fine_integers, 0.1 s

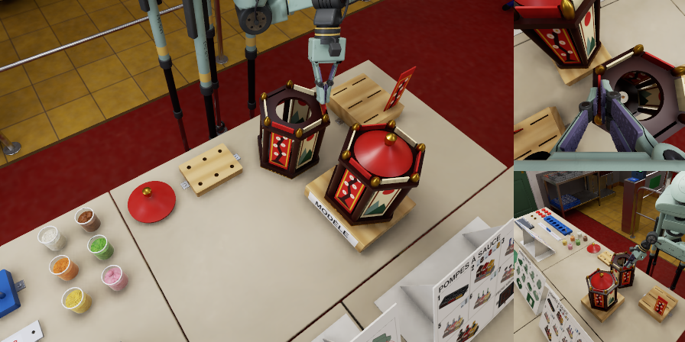R 620 -188 233, 36 -39 -85, -73 -69 1, 3. Base. Camera 893 -842 902, -33 44 -84, 78 62 2
62016,-18830,23293,25909,-11115,7392,333,0,0,0

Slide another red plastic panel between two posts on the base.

62015,-18830,22693,25931,-11124,7362,1,7,7,2
